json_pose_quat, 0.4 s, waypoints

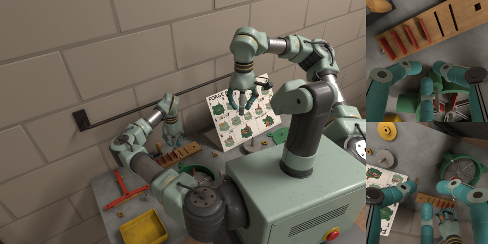R 376 -66 390, 0 0 -100, 0 100 0, 31, tips 0 -24 147, 20 12 147, -20 12 147. L 578 161 131, 6 1 -100, 31 -95 0, 19, tips 0 18 146, 15 -9 146, -15 -9 147. Base. Camera -255 320 876, 78 -20 -59, -32 -94 -10
{"right": {"position": [0.376, -0.066, 0.390], "rotation": [0.001, 0.000, -1.000, 0.001], "gripper": 0.031, "thumb": [0.000, -0.024, 0.147], "index": [0.020, 0.012, 0.147], "middle": [-0.020, 0.012, 0.147]}, "left": {"position": [0.578, 0.161, 0.131], "rotation": [0.002, -0.988, -0.154, -0.029], "gripper": 0.019, "thumb": [0.000, 0.018, 0.146], "index": [0.015, -0.009, 0.146], "middle": [-0.015, -0.009, 0.147]}, "base": [0.000, 0.000, 0.000]}

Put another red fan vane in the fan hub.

{"right": {"position": [0.376, -0.067, 0.390], "gripper": 0.032, "thumb": [0.000, -0.024, 0.146], "index": [0.021, 0.012, 0.147], "middle": [-0.021, 0.012, 0.147]}, "left": {"position": [0.620, 0.159, 0.065], "rotation": [0.002, -0.994, -0.103, -0.037], "index": [0.014, -0.008, 0.146]}}
